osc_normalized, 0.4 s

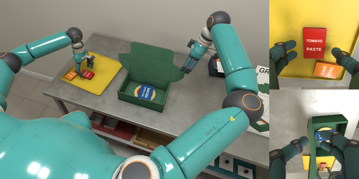R 562 -269 1083, 2 25 -97, -100 4 -1, 21, tips 0 -20 146, 12 19 146, -12 19 147. L 527 256 909, 1 0 -100, -100 9 -1, 67, tips 0 43 145, 12 -42 147, -12 -41 146. Base. Camera -45 -246 1633, 58 21 -79, 34 -94 0

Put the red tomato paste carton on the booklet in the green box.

[0.000, 0.000, 0.000, 0.000, 0.000, 0.000, 0.66, 0.000, 0.000, 0.000, 0.000, 0.000, 0.000, 0.000, 0.000, 0.000, -0.001, 0.006, -0.168, 0.001, 0.004, 0.024, -0.06, 0.000, 0.000, 0.000, 0.000, 0.000, 0.000, 0.000, 0.000, 0.000, 0.000, 0.000, 0.000]
